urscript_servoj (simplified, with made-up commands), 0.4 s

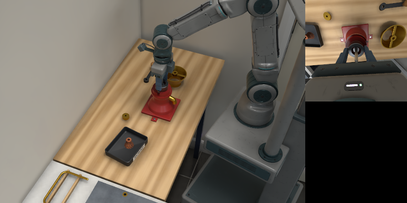R joints -26 6 4 120 -1 54 18, 395 188 144, 0 0 -100, 20 -98 0, 50. Torso joints 418. Camera -198 1104 1194, 39 -56 -73, -82 -57 0
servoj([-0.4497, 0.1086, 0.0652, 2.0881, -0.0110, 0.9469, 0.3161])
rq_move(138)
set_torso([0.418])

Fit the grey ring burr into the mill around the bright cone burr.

servoj([-0.4490, 0.1210, 0.0654, 2.1016, -0.0123, 0.9206, 0.3163])
rq_move(162)
